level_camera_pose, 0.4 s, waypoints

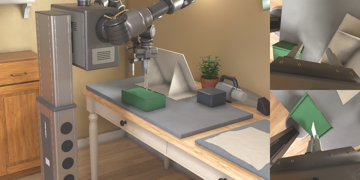R 66 504 2003, 0 100 0, 98 -1 17, 0. L 24 578 2250, 0 100 0, 72 0 70, 80. Base. Camera 733, 0 29 96, 100 -1 0
R516626751500600500598499517000 L506644813500600500572500570080 B500500500

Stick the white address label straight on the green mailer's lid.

R503626750500600500578500563000
